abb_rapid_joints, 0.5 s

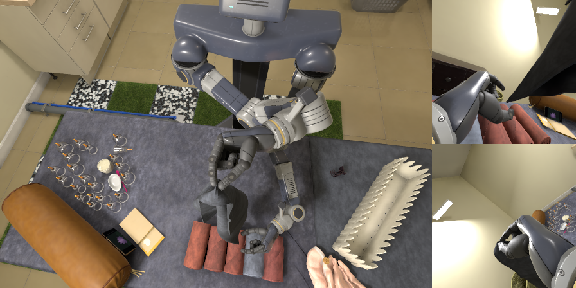R joints -54 92 9 51 -108 -93 126, 556 -19 729, 97 -26 -3, -26 -97 0, 0, tips 15 41 123, 16 56 125, 7 45 63, -10 43 56, -22 42 51. L joints -20 35 55 49 73 -66 -53, 642 60 158, 24 -93 -27, -89 -9 -46, 33, tips 15 -14 124, 15 -80 125, 6 -44 74, -10 -40 67, -21 -39 60. Torso joints 479. Camera 653 18 1135, -38 -13 -92, -16 99 -7
T_ROB_R: MoveAbsJ [-54.1,92.4,9.4,51.3,-107.9,-93.4,126.2], vmax, fine, tool0;
T_ROB_R: g_MoveTo 0.0;
T_ROB_R: Set_thumb [15.2,40.8,123.2];
T_ROB_R: Set_index [16.5,55.6,124.5];
T_ROB_R: Set_middle [6.5,45.0,62.6];
T_ROB_R: Set_ring [-9.8,43.2,56.0];
T_ROB_R: Set_little [-22.0,41.5,51.2];
T_ROB_L: MoveAbsJ [-20.3,34.6,54.7,48.7,72.7,-65.8,-52.6], vmax, fine, tool0;
T_ROB_L: g_MoveTo 33.1;
T_ROB_L: Set_thumb [15.2,-13.7,124.2];
T_ROB_L: Set_index [15.2,-80.1,125.2];
T_ROB_L: Set_middle [6.2,-43.6,74.1];
T_ROB_L: Set_ring [-10.0,-40.2,66.6];
T_ROB_L: Set_little [-20.9,-39.4,59.6];
Set_torso [479.0];

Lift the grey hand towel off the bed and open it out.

T_ROB_R: Set_thumb [16.2,51.4,119.4];
T_ROB_R: Set_index [18.2,44.6,120.4];
T_ROB_R: Set_middle [6.5,44.9,63.2];
T_ROB_R: Set_ring [-9.9,43.3,55.7];
T_ROB_R: Set_little [-21.7,41.5,51.2];
T_ROB_L: MoveAbsJ [-22.0,36.3,54.7,45.3,73.5,-62.6,-55.4], vmax, fine, tool0;
T_ROB_L: g_MoveTo 26.4;
T_ROB_L: Set_thumb [15.2,-19.0,124.2];
T_ROB_L: Set_index [15.2,-75.6,125.2];
T_ROB_L: Set_middle [6.2,-42.6,73.9];
T_ROB_L: Set_ring [-10.0,-40.2,65.5];
T_ROB_L: Set_little [-20.9,-38.4,59.6];
